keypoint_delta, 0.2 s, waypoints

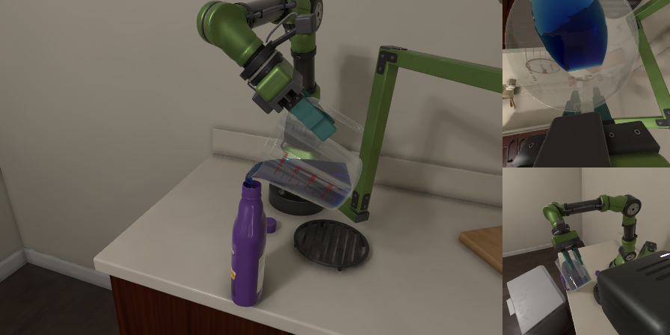R 123 188 539, 75 65 -10, 13 0 99, 26. Camera 552, 2 44 90, 100 -4 0

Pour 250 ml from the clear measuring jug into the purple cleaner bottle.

R497499500505496525498496474
